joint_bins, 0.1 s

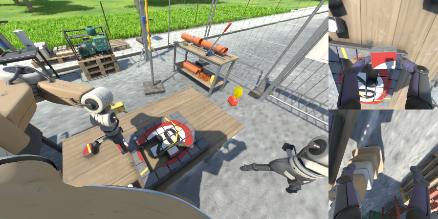R joints 106 46 -118 126 -71 0 -95, 308 -296 1007, 0 0 -100, -14 -99 0, 126, tips 0 -74 146, 0 74 147. L joints 83 56 -108 131 -74 -18 45, 253 323 935, 0 0 -100, 45 89 0, 52, tips 0 36 146, 0 -33 147. Torso joints 616. Base. Camera 91 29 1485, 64 24 -73, 35 -94 0

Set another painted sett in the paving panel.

127 128 128 128 128 127 128 255 128 128 128 128 128 128 131 104 122 122 133 129 138 75 128 128 128 128 128 128 129 128 128 128
